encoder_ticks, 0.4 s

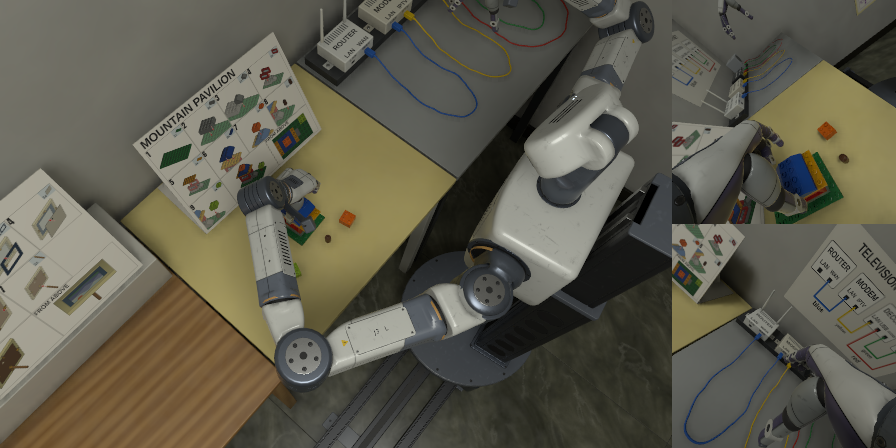R joints -4 82 41 127 86 -94 31, 402 -400 255, 0 0 -100, 100 0 0, 96, tips 15 -12 123, 21 106 124, 4 106 125, -13 107 122, -28 104 102. L joints 98 58 -97 102 123 -65 -56, 498 191 123, 3 0 -100, 4 100 0, 56, tips 15 4 124, 15 -91 125, 6 -43 74, -10 -40 66, -21 -39 60. Torso joints 558. Base. Camera 148 585 1252, 21 -32 -92, -83 -56 0
2004,2983,2520,3488,3021,981,2404,96,15,-12,123,21,106,124,4,106,125,-13,107,122,-28,104,102,3159,2705,949,3206,3446,1314,1411,56,15,4,124,15,-91,125,6,-43,74,-10,-40,66,-21,-39,60,558,0,0,2048

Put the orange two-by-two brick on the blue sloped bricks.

2004,2984,2519,3488,3021,982,2404,96,15,-12,123,21,106,124,4,106,125,-13,107,122,-28,104,102,3169,2719,897,3361,3361,1429,1581,33,15,-15,124,15,-81,126,6,-43,74,-10,-40,66,-21,-39,59,558,0,0,2048
